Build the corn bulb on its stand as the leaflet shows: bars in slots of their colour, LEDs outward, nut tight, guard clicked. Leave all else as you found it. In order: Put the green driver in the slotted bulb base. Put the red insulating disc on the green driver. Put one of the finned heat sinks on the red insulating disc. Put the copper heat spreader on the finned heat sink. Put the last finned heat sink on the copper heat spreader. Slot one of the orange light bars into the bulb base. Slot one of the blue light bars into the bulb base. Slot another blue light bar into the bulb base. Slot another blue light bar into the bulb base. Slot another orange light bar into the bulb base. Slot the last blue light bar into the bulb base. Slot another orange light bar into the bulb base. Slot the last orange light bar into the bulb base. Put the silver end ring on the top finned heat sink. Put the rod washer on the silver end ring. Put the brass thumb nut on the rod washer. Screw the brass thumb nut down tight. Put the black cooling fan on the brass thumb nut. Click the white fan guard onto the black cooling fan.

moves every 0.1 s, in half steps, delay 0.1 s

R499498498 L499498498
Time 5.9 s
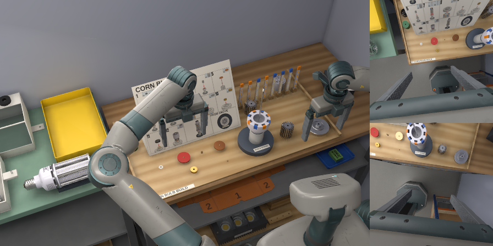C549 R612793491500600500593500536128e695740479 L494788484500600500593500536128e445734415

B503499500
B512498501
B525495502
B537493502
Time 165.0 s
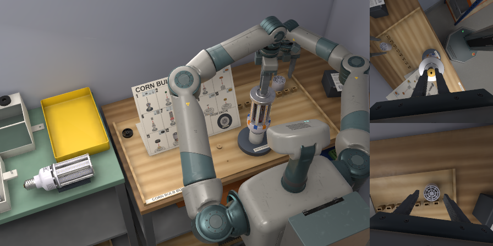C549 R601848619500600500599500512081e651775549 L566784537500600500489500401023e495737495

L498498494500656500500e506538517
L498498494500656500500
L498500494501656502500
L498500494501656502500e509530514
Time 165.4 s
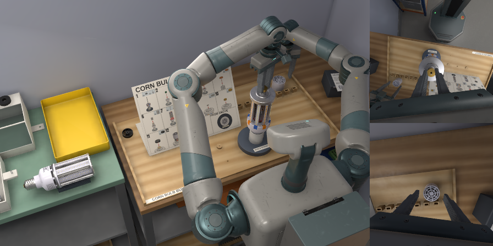C549 R602848619500600500599500512081e651775549 L566784538500600500417500445023e495743498

L498500494501656502500
L498500494498656501500
L496498495499648503500e509524509
L496498493499608503500
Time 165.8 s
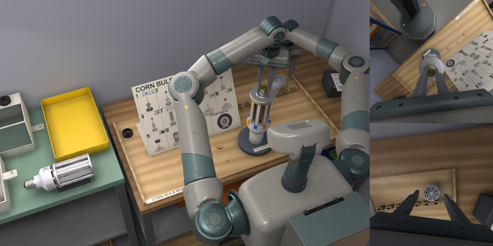C549 R602848619500600500599500512081e651775549 L567784538500600501404500529023e496748500

hold
L496498493500522500500
hold
hold
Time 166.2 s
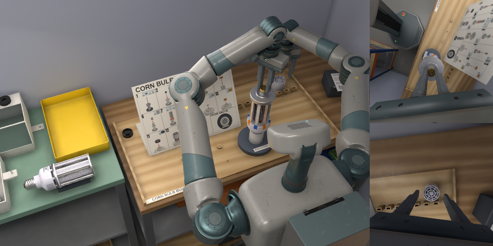C549 R602848619500600500599500512081e651775549 L567784538500600501421500561023e497749500

hold
L499498496500500500500
hold
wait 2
L499498496500500500500
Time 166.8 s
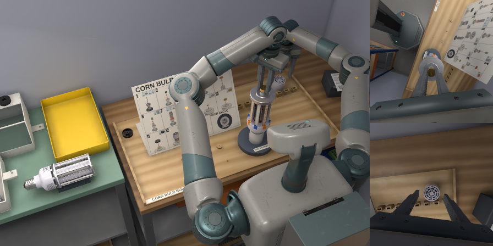C549 R601848619500600500599500512081e651775549 L567784538501600501421500562023e497750500

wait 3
L496498495499450503515e502480493
L496500493499402503500
L496500493499360503500e498466488
L496498495500348500500e496472489
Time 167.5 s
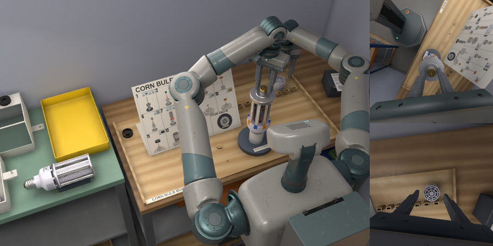C549 R601848619500600500599500512081e651775549 L567785537500600500410500545038e497747500

L497498499502346499500
L499498498502344499500e498472488
L499498498502344499500
L501498496500344500500e502466487
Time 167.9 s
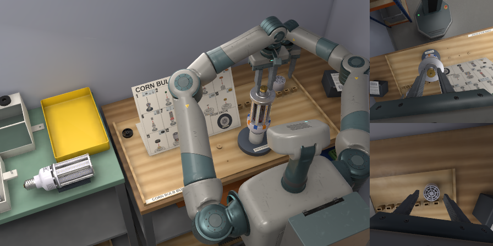C549 R601848619500600500599500512081e651775549 L566785537499600500408499462038e496742497

L499498496500344500500
L499498496500344500500
L497498497502346499500e501466483
L497498497503346501500
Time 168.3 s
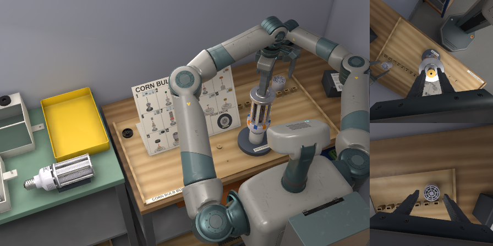C549 R601848619500600500599500512081e651775549 L567785537499600500471499404038e496737495

L499498496503346501500e508460478
L499496496500344500500
L499496498502344499500e511458477
L499498498502344499500
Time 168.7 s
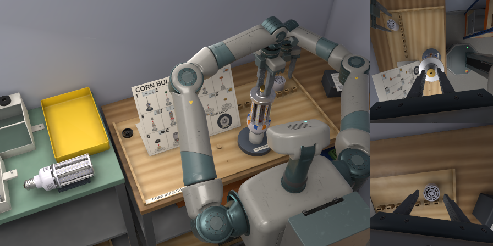C549 R601848619500600500599500512081e651775549 L566785537499600500554501416038e496730491

L499498498502344499500e515456474
L499498496502344499500
L499498496502344499500e520456472
L499498496500346500500
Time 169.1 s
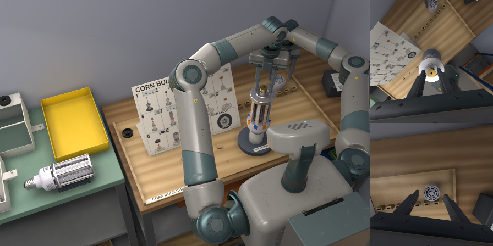C549 R601848619500600500599500512081e650775549 L567785537499600500599501487038e498723487

L499498496502346499500e528456470
L499496498502346499500
L497496499502344499500e535454465
L499496496502360499500
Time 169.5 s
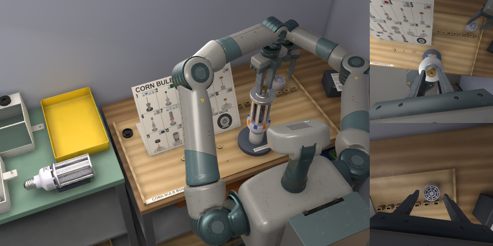C549 R601848619500600500599500512081e650775549 L567785537499600500574501568038e502715482

L499498496500442500500
L499498496500538500475
L497500499499614498500
L496500499499646498500
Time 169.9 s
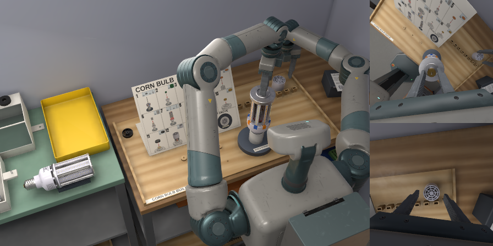C549 R602847619500600500599500512081e650775549 L567785537499600500536501593030e505711479

L497500497500656500500e470558542
L497500497500658500500
L497500497498660501500e485554537
L497500497498660501500
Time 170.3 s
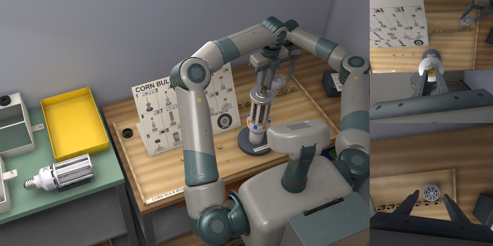C549 R601848619500600500599500512081e650775549 L567785537499600500593501536023e499719485

L497500497498658501500e492552532
L497500497498658501500
L499500496498658501500e497548528
L499500496498658501500
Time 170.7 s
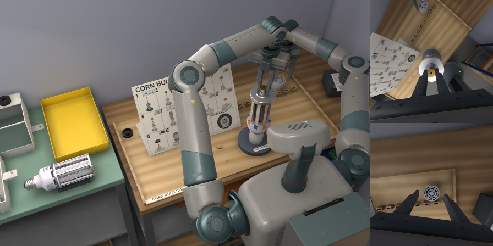C549 R601848619500600500599500512081e650775549 L567785537500600500587500450023e496727490

L499500496498658501500
L499500496498658501500e502546525
L499500496498658501500
L499500496498658501500e504540520
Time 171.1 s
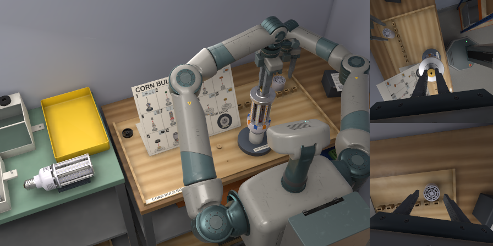C549 R601848619500600500599500512081e651775549 L566785537499600500516500401023e496735494

L499500496497658499500
L499500496497658499500e506538517
L499500496498656501500
L498500494498654501500
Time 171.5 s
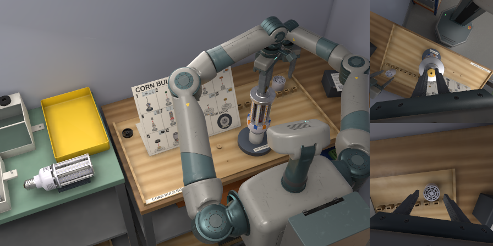C549 R601848619500600500599500512081e651775549 L566785537499600500434500425023e496741497

L498500494498652501500e509534516
L498500494498652501500
L498500494498650501500
L498500494498650501500e510524511
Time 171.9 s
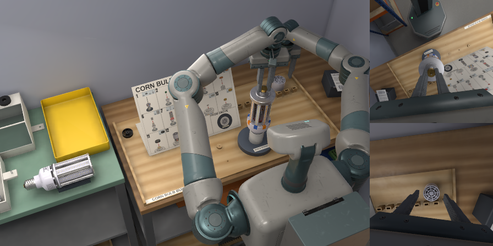C549 R602848619500600500599500512081e651775549 L567785537500600501400500501023e496746499

L498500494498616501500
L496500495499572503500
hold
hold
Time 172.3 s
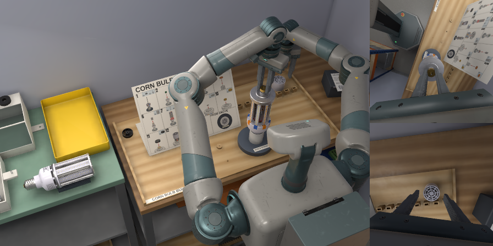C549 R601848619500600500599500512081e651775549 L567785537500600501424500565023e497749500

hold
hold
L499498496500500500500
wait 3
L496498495499452503515e504480494
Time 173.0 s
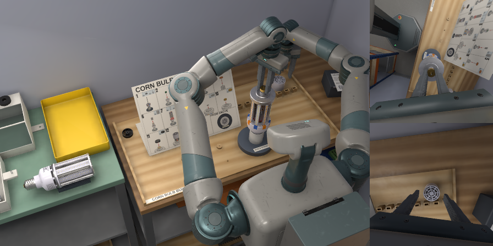C549 R601848619500600500599500512081e651775549 L567785537500600501427500568023e497749500

L496500495497404503500
L496498495499366503500e500466487
L499498496500354500500
L499498496503348501500e498468488
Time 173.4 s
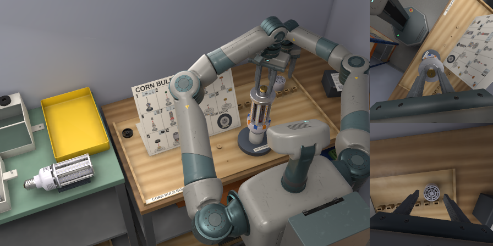C549 R601848619500600500599500512081e651775549 L566785537499600499406499535038e497746499

L499498496503346501500
L499498496501342502500e502468487
L499498498502342499500
L499498498502342499500e503464484
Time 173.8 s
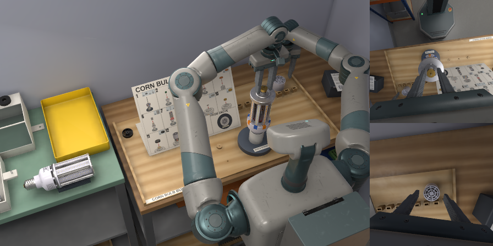C549 R601848619500600500599500512081e651775549 L566785537499600499412498452038e496740497

L499498498503342501500
L499498496503342501500
L499498496503342501500e506462481
L499498496503342501500
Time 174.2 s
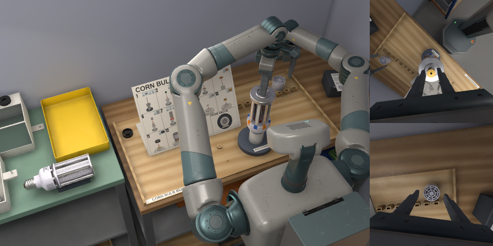C549 R601848619500600500599500512081e651775549 L567785537499600499482499402038e496734494

L499498496502342499500e509458478
L499496496502342499500
L499496496502342499500e515456474
L499496496501342502500
